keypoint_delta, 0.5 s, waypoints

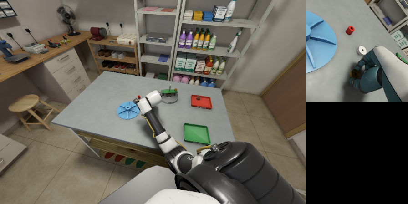R -15 602 513, 0 100 0, -13 0 99, 7, tips 14 31 124, 16 63 126, 7 44 67, -10 40 59, -21 40 54. Base. Head -33 45. Camera 1460, 1 72 69, 100 -1 0

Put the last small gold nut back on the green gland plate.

R527462535502501509495501492t502513496i501487496m500501496r500501498l500501498 B500500500
